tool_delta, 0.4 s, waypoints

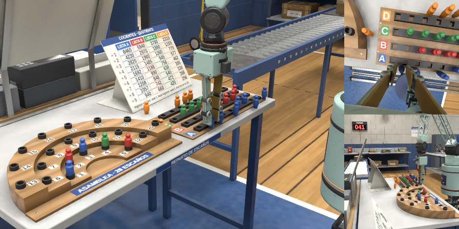R 137 594 1402, 0 100 0, 64 0 76, 34. Base. Camera 1487, 0 39 92, 100 0 0

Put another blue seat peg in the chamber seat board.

R500500500500500500481 B500500500
